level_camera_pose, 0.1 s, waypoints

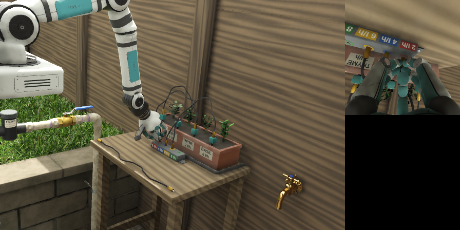R -2 568 1447, 47 75 46, -19 -42 89, 12, tips 0 -15 147, 13 -4 146, 1 6 141, 13 -17 93, -12 -4 143. Camera 1432, 3 31 95, 100 -10 0
R499642612547575546481458589012t500500500i500500500m500500500r500500500l500500500

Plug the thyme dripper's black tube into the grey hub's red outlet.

R498647611546577545482459589016t500501500i500501500m491482485r500500501l519507486
